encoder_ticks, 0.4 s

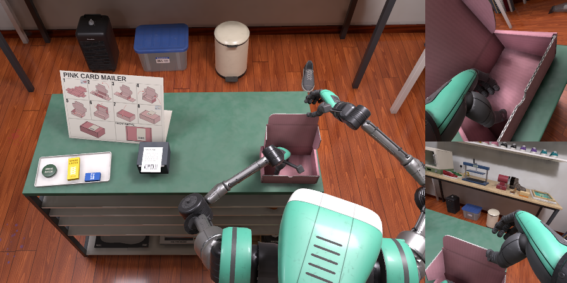R joints 92 40 -71 94 63 -53 61, 631 -34 1126, 19 51 -84, 97 6 25, 36, tips 15 21 124, 21 72 125, 4 72 125, -13 73 122, -28 75 109. L joints 56 29 -58 99 41 -76 30, 524 40 860, -9 5 -99, -89 44 10, 42, tips 15 -19 124, 21 -76 125, 5 -75 125, -12 -76 121, -27 -78 109. Torso joints 252. Base. Camera -267 216 2237, 55 6 -83, 8 -100 -2
3097,2500,1245,3116,2770,1449,2746,36,15,21,124,21,72,125,4,72,125,-13,73,122,-28,75,109,2681,2380,1391,3175,2513,1186,2384,42,15,-19,124,21,-76,125,5,-75,125,-12,-76,121,-27,-78,109,252,0,0,2048

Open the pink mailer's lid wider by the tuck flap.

3087,2501,1244,3114,2766,1459,2745,36,15,21,124,21,72,125,4,72,125,-13,70,122,-28,71,109,2680,2373,1381,3154,2517,1180,2377,46,15,-19,125,21,-84,127,5,-75,125,-12,-76,121,-27,-78,109,252,0,0,2048
